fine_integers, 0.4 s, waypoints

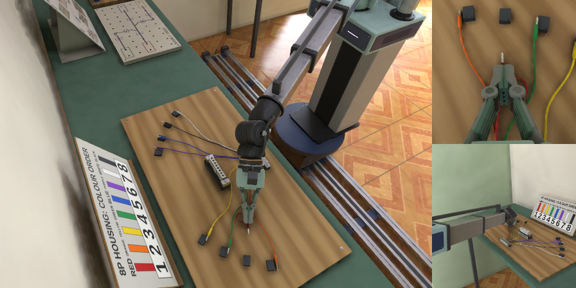R 861 530 22, 40 66 -64, 86 -52 0, 0. Camera 1098 769 747, -30 -54 -78, -88 47 1
86097,52951,2179,-21954,-12390,-10290,0

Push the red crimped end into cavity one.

86155,53064,2159,-21982,-12374,-10205,1100
